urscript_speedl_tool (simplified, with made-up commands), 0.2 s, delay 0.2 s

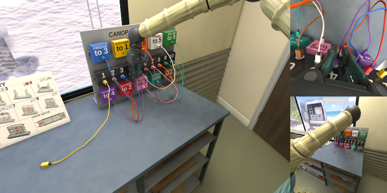R -72 382 819, -12 98 16, -83 -1 -56, 14. Camera 1439, -1 55 84, 100 3 0

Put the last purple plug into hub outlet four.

speedl(in_tool([-0.032, 0.002, 0.012, -0.01, -0.03, 0.00]), a=5)
rq_move(254)
